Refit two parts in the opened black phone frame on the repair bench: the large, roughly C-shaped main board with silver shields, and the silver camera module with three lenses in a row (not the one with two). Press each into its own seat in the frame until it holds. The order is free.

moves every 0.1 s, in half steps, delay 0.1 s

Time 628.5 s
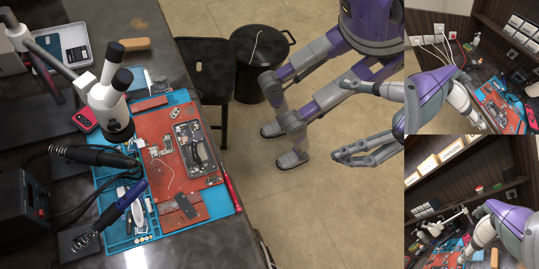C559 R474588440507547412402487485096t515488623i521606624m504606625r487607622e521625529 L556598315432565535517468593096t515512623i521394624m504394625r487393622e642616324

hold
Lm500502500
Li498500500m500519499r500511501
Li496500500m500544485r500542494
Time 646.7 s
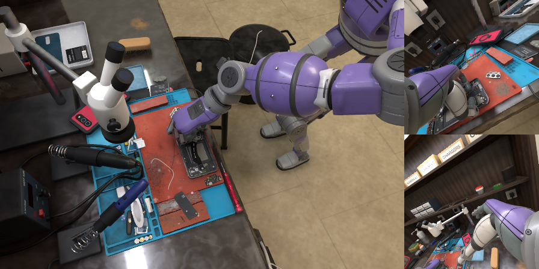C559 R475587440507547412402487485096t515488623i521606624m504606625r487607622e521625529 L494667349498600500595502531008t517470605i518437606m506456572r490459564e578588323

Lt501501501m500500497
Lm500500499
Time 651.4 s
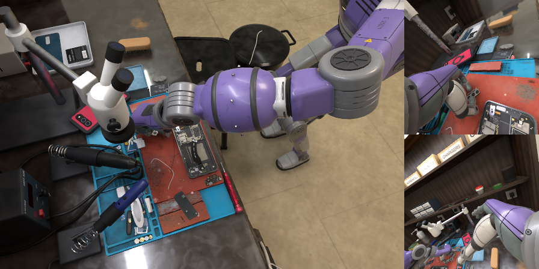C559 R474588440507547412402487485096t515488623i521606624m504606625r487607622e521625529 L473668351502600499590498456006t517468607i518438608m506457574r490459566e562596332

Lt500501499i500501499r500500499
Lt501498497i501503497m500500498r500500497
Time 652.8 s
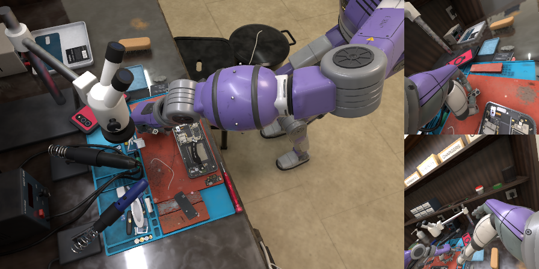C559 R474588440507547412402487485096t515488623i521606624m504606625r487607622e521625529 L473666351502600499591498458005t518468607i518439608m506457564r490458557e562594331

L531484497500468500500
L533494498499466498500
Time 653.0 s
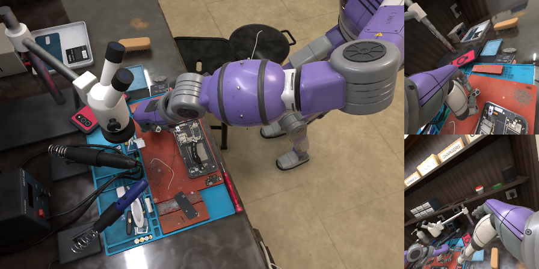C559 R474588440507547412402487485096t515488623i521606624m504606625r487607622e521625529 L475663351502600499594498466006t518468607i518439608m506456563r490457556e565589330

L533500498499466498500e521464494
L536500499500466500500e526480488
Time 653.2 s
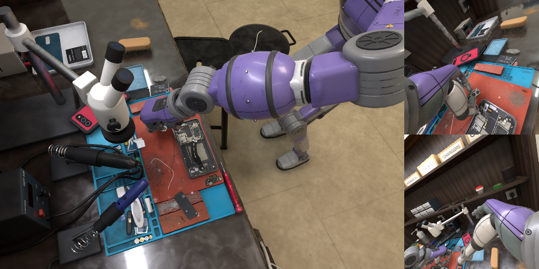C559 R474587440507547412402487485096t515488623i521606624m504606625r487607622e521625529 L479662351503600499597497478006t518468607i518439608m506456563r490457556e567584329

L535502498500466500500
L533500498500466500500
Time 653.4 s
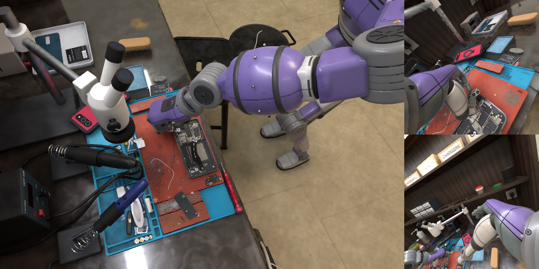C559 R474588440507547412402487485096t515488623i521606624m504606625r487607622e521625529 L483662351503600499600497491006t518468607i518439608m506456563r490457556e570581328

L532504499501466497500
L531506497502466499500
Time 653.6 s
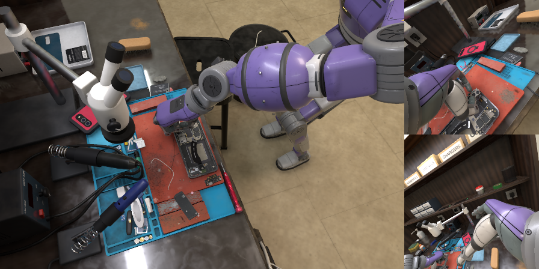C559 R474587440507547412402487485096t515488623i521606624m504606625r487607622e521625529 L487662350503600500600497504006t518468607i518439608m506456563r490457556e573579327

L525508497500474500500
L517506500500482500500
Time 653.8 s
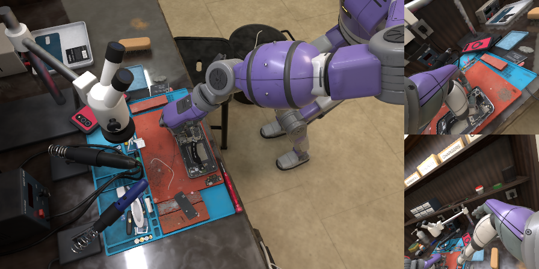C559 R474588440507547412402487485096t515488623i521606624m504606625r487607622e521625529 L491663350503600501599497517006t518468607i518439608m506456563r490457556e575579326

L511504500500488500500
hold
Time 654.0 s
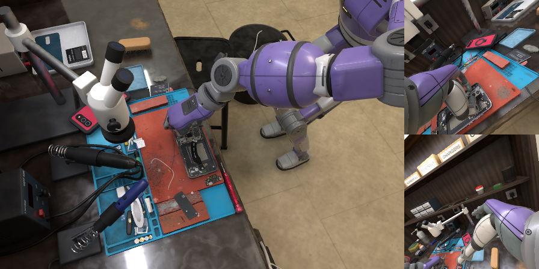C559 R474588440507547412402487485096t515488623i521606624m504606625r487607622e521625529 L493664350503600501597497524006t518468607i518439608m506456563r490457556e575580326

hold
L500500500
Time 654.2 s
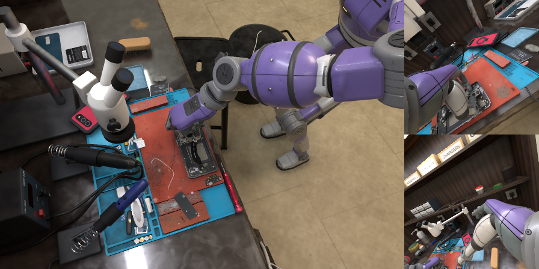C559 R474588440507547412402487485096t515488623i521606624m504606625r487607622e521625529 L493664350502600501597497526006t518468607i518439608m506456563r490457556e576580325

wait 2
L499506498502500499500
L499512496504498499500
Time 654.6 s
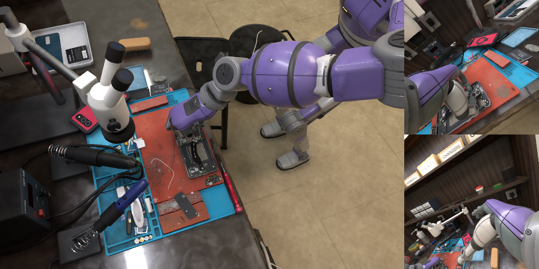C559 R474587440507547412402487485096t515488623i521606624m504606625r487607622e521625529 L493664350503600501597497526006t518468607i518439608m506456563r490457556e576580325

L501512497
L502510499
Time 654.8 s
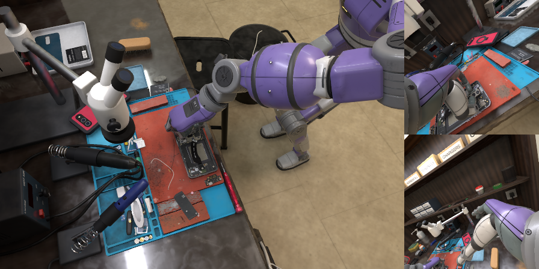C559 R474587440507547412402487485096t515488623i521606624m504606625r487607622e521625529 L493665350503600502596497527006t518468607i518439608m506456563r490457556e575581325

L500506500
Lt499497498i500504498
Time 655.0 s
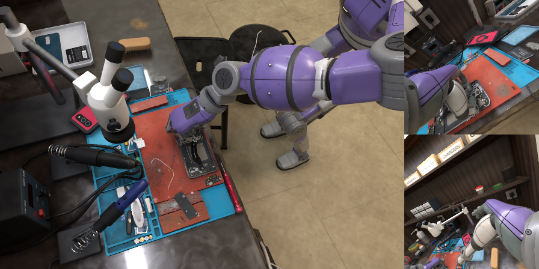C559 R474588440507547412402487485096t515488623i521606624m504606625r487607622e521625529 L493666350503600503596496527006t518468607i518439608m506456563r490457556e575581325

Lt500499499i500501499
Lt500501500i500499500
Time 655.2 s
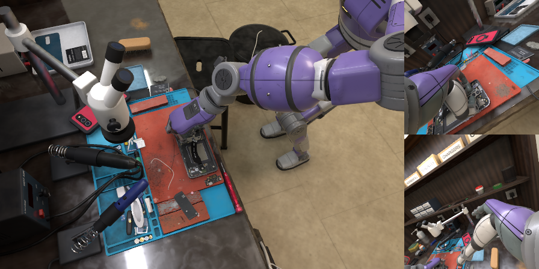C559 R474587440507547412402487485096t515488623i521606624m504606625r487607622e521625529 L493667350503600503596496527006t518468607i518439608m506456563r490457556e575581325

Lt500502500i500499500
Lt500503500i500498500
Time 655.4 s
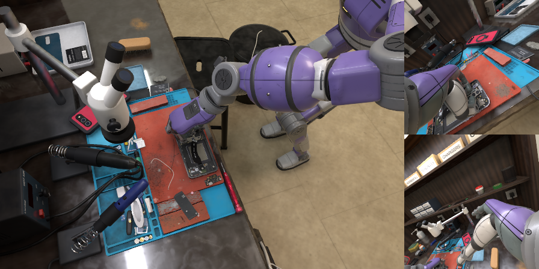C559 R474588440507547412402487485096t515488623i521606624m504606625r487607622e521625529 L493667350503600502596496527006t518469607i518439608m506456563r490457556e575581325

Lt500503500i500497500
Li500496500
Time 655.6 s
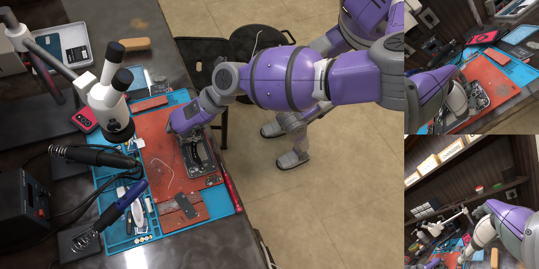C559 R474588440507547412402487485096t515488623i521606624m504606625r487607622e521625529 L493667350503600502596496527008t518470607i518438608m506456563r490457556e575581325

Lm500500502r500501502
L500498500m500501506r500501505
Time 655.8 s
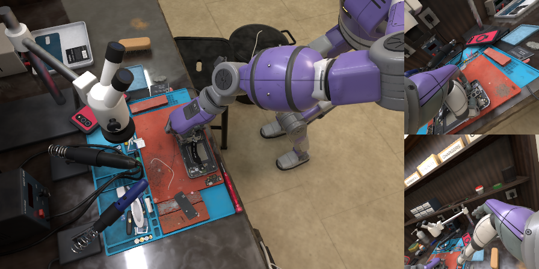C559 R474588440507547412402487485096t515488623i521606624m504606625r487607622e521625529 L493667350503600502596496527011t518472607i518436608m506456563r490457556e575581325

L500494500m500502507r500502507
L500490500t500497500i500503500m500500509r500502508
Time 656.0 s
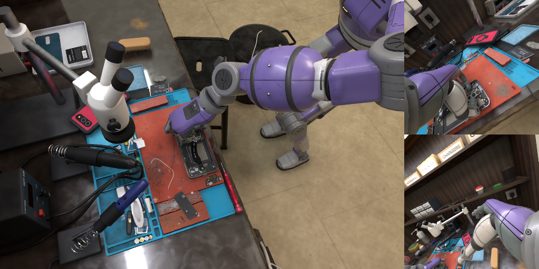C559 R474588440507547412402487485096t515488623i521606624m504606625r487607622e521625529 L493667350503600502596496527012t518472607i518434608m506456566r490458558e575581325

L501494502498498501500t499495500i500505500r500501506
L502498506497494503500i500505500
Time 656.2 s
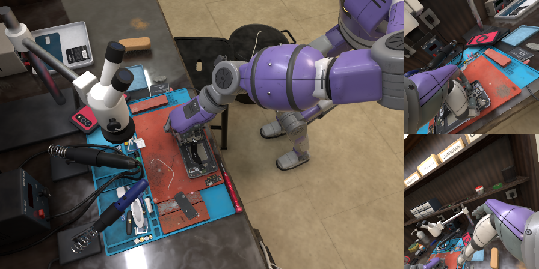C559 R474588440507547412402487485096t515488623i521606624m504606625r487607622e521625529 L493665350503600502596496527010t518472607i518435608m506457571r490460563e575581325

L502500506497492503500t500497500i501505500
L501500504497494503500i500505500
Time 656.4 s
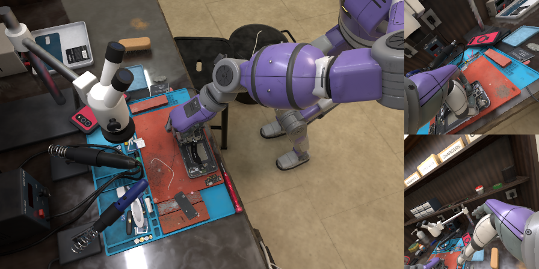C559 R474588440507547412402487485096t515488623i521606624m504606625r487607622e521625529 L493665350502600501596498529006t517468607i518439608m506456574r490460566e575581325

Lt500498500i500504500
L500502500499498503500t500497500
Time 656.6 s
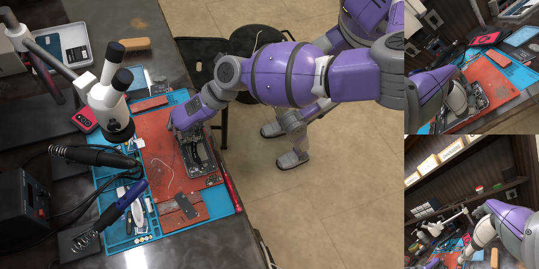C559 R474588440507547412402487485096t515488623i521606624m504606625r487607622e521625529 L493665350501600500595499531003t518467607i518442608m506456575r490460566e575581325

L500504500t500497500
L502506499500500500500t500500499
